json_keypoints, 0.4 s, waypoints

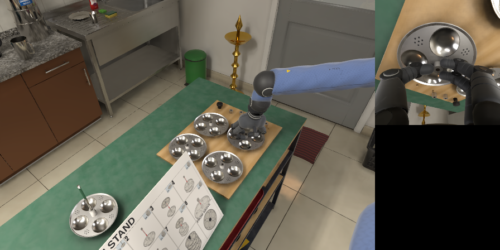R 733 -445 31, 26 -12 -96, 59 80 6, 11, tips 0 -19 158, 15 14 160, -15 15 159. Base. Camera 175 240 894, 62 -40 -68, -58 -81 -4
{"arm": {"points": [702.1, -430.1, 146.4, 723.7, -457.1, 30.5, 742.1, -432.2, 32.3], "thumb": [0.0, -19.0, 158.3], "index": [15.2, 14.4, 160.1], "middle": [-15.2, 14.6, 159.4]}, "base": [0.0, 0.0, 0.000]}

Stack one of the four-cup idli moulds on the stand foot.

{"arm": {"points": [702.3, -430.2, 150.8, 727.2, -452.9, 35.2, 739.1, -436.8, 36.4], "thumb": [0.0, -4.2, 150.1], "index": [15.2, 1.6, 152.9], "middle": [-15.2, 3.4, 154.7]}, "base": [-0.2, 0.7, 0.000]}
